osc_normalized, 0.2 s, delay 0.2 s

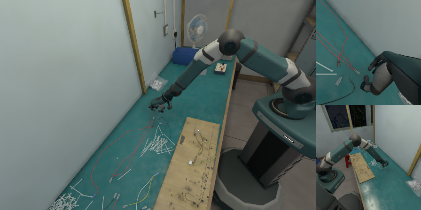R 549 -424 60, 3 -7 -100, 77 -64 7, 10, tips 17 29 107, 18 65 108, 6 43 74. Camera 731 270 775, -20 -71 -68, -94 34 -8

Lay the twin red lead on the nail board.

[0.053, -0.027, -0.126, 0.020, 0.020, -0.003, 0.80, 0.000, 0.000, 0.000, 0.000, 0.000, 0.000, 0.000, 0.000, 0.000]
